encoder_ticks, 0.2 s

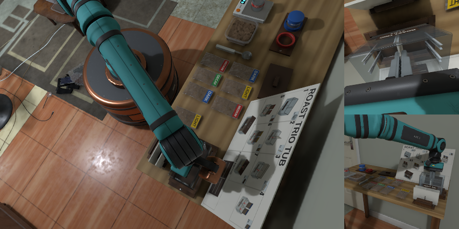R joints -6 17 87 0 75 -28, 835 84 870, 0 0 -100, -55 83 0, 2. Camera 984 97 1640, -39 1 -92, 45 87 -18
1985,2247,3033,2054,2904,1729,2

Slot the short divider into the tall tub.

1985,2250,3046,2054,2887,1729,1
